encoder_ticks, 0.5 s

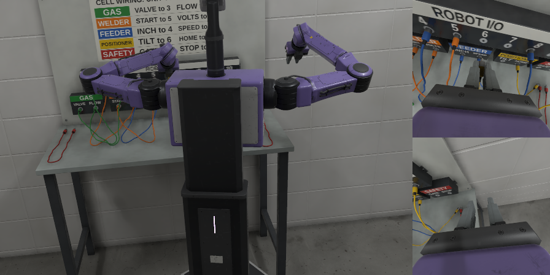R joints 95 71 107 111 55 83 5, 583 -285 1107, 68 17 -71, 24 -97 0, 30. L joints 103 75 94 133 29 103 40, 506 286 1056, 69 17 -71, 24 -97 0, 14. Torso joints 702. Base. Camera -1446 -211 1628, 90 16 -41, 15 -99 -6
3135,2855,3262,3316,2679,2988,2103,30,3214,2901,3117,3561,2373,3215,2500,14,702,0,0,2048

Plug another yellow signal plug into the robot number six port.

3135,2856,3263,3316,2679,2988,2103,30,3136,2856,3125,3446,2356,3122,2500,0,702,0,0,2048
